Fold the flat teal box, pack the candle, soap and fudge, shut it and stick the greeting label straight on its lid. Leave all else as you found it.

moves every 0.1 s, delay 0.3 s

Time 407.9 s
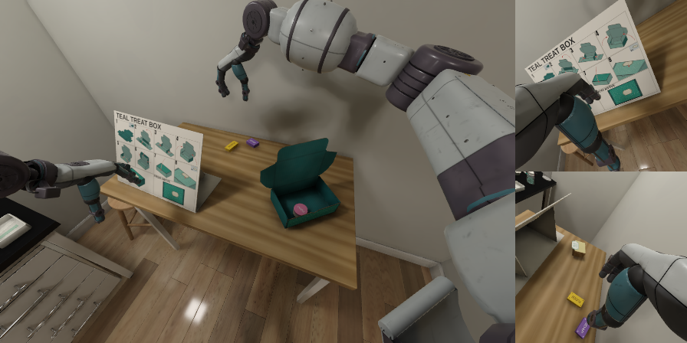C545 R477567428504600503416502554077t521509653i530607655m506607655e587531352 L395604328499600499481499402119t521514652i529372654m506369654e351587203 E476546

R502568500e505529498
R501568499e502529498
R500565500e499528498
R499557500e497525498
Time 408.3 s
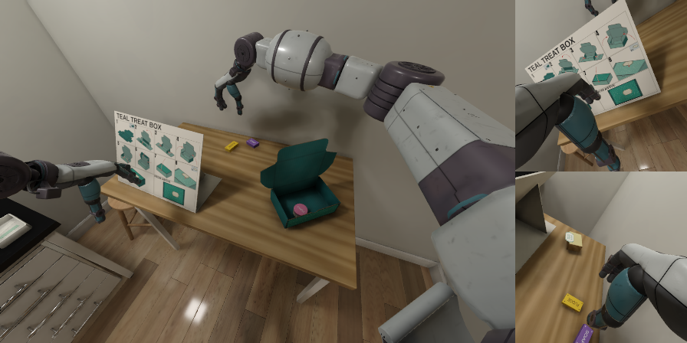C545 R473591433505600504417502556077t521509653i530607655m506607655e585542353 L395604328499600499481499402119t521514652i529372654m506369654e351588203 E476546

R500545500e498520498
R500524499
hold
R500500499
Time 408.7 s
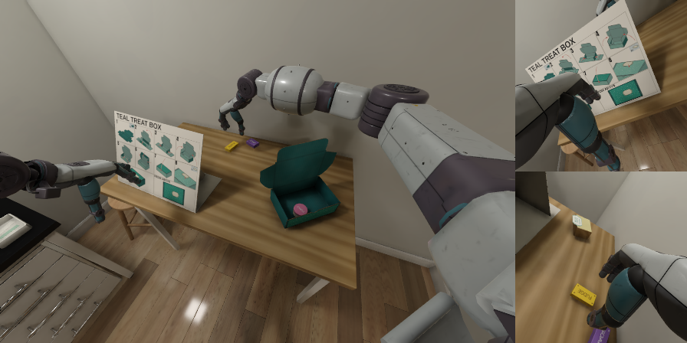C545 R473617433505600504417502556077t521509653i530607655m506607655e584552352 L395604328499600499481499402119t521514652i529372654m506369654e351587203 E476546

hold
hold
R500500501
hold
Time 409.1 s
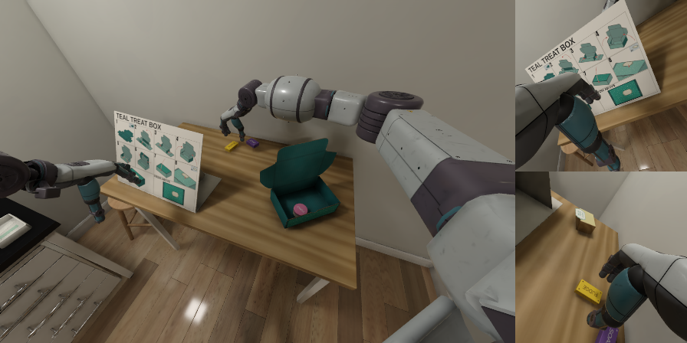C545 R473619433505600505417501556077t521509653i530607655m506607655e584553352 L395604328499600499481499402119t521514652i529372654m506369654e351587203 E476546

Re500489501
Re499480503
Re498474503
Re497475503
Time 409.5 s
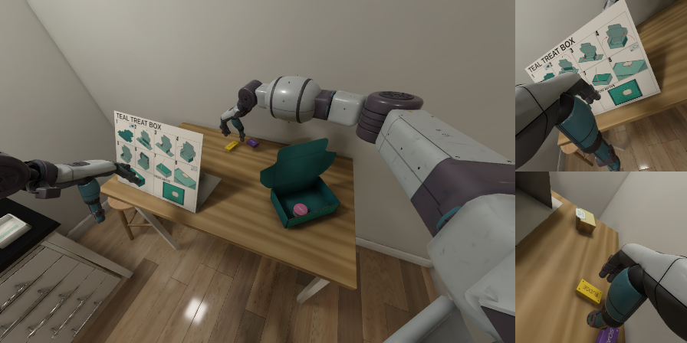C545 R473619433505600505417501556077t521509653i530607655m506607655e584551352 L395604328499600499481499402119t521514652i529372654m506369654e351587203 E476546

Re497474502
Re494475503
Re494475502
hold
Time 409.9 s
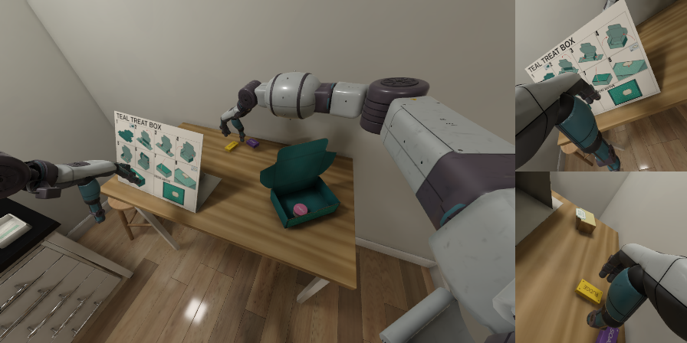C545 R473619433505600505417501556077t521509653i530607655m506607655e583541353 L395604328499600499481499402119t521514652i529372654m506369654e351587203 E476546

Re498491500
hold
hold
hold
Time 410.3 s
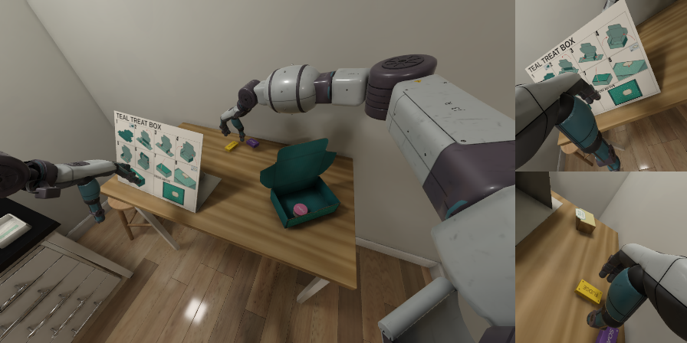C545 R473619433505600505417501556077t521509653i530607655m506607655e582534354 L395604328499600499481499402119t521514652i529372654m506369654e351587203 E476546

hold
R491511506500501501500t500503500i500499500m500499500
R483523512500502501500t500506500i500496500m500495500
R483531511t500506500
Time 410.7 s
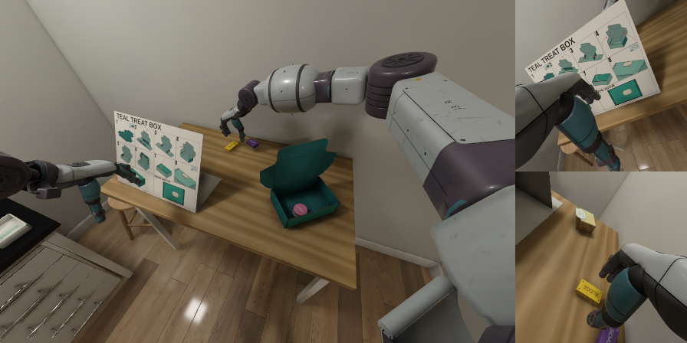C545 R473619433505600505417501556077t521509653i530607655m506607655e581534354 L395604328499600499481499402119t521514652i529372654m506369654e351588203 E476546

R490529508500501500500t500505500i500495500m500495500
R496528503t500504500i500495500m500495500e489513501
R499525501t500504500i500495500m500495500
R500515500t500504500i500495500m500495500
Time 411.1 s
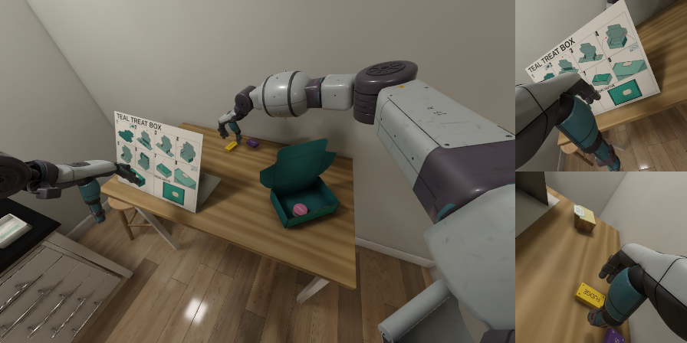C545 R468628437504600504418501558068t521514653i530603655m506603655e573541355 L395605328499600499481499402119t521514652i529372654m506369654e351587203 E476546

R501507500t500504500i500495500m500495500
Rt500504500i500495500m500495500
Rt500504500i500495500m500495500
Rt500504500i500494500m500495500
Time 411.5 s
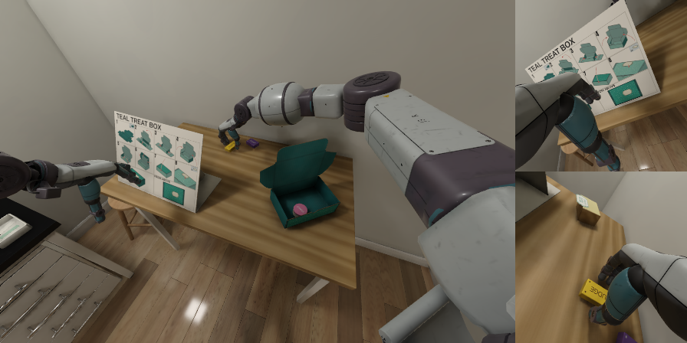C545 R468636438504600504419501558056t521519653i529596655m506596655e571544355 L395604328499600499481499402119t521514652i529372654m506369654e351587203 E476546

Rt500504500i500494500m500495500
Rt500504500i500494500m500495500
Rt500504500i500494500m500495500
Rt500504500i500494500m500495500
